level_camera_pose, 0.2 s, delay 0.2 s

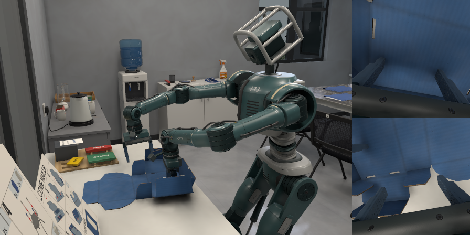R -176 547 1349, 11 99 2, -97 11 -23, 100. L -33 620 1229, 0 100 0, -21 0 98, 100. Base. Camera 635, 0 26 97, 100 2 0
R456637587511599502403511477100 L492655557500600500479500598100 B500500500

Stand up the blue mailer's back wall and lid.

R456639587511599502403512477100 L492659557500600501479500598100
